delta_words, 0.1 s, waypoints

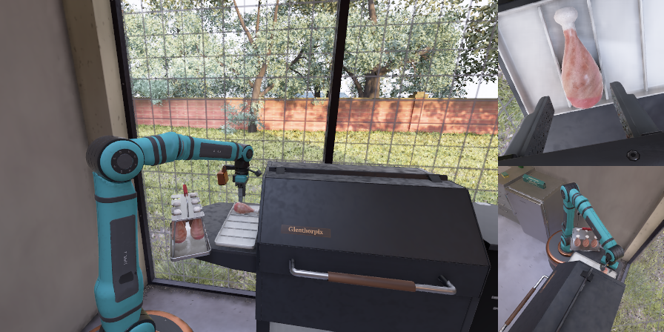R -32 440 1037, -1 100 0, -17 0 -99, 61. Base. Camera 1380, 0 26 97, 100 -1 0

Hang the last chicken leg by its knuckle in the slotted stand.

R down 4 tipaway 0 B500500500
